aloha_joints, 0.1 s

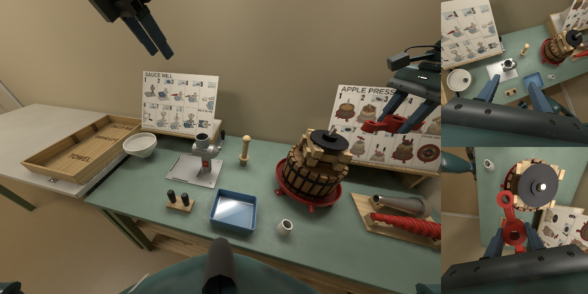R joints 114 68 -88 85 -82 115 -76, 436 -435 375, -1 1 -100, 100 9 -1, 42. L joints 117 37 -73 82 -74 96 8, 503 136 522, 35 -35 -87, -71 -70 -1, 60. Torso joints 365. Base. Head 0 40. Camera 115 0 563, 77 0 -64, 0 -100 0
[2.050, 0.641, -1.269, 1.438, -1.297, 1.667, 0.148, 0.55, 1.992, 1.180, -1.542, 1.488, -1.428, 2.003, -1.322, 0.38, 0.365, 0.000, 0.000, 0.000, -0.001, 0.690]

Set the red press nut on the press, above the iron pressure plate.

[2.050, 0.642, -1.268, 1.440, -1.296, 1.666, 0.149, 0.55, 1.996, 1.042, -1.591, 1.398, -1.407, 1.944, -1.313, 0.29, 0.365, 0.000, 0.000, 0.000, -0.004, 0.690]
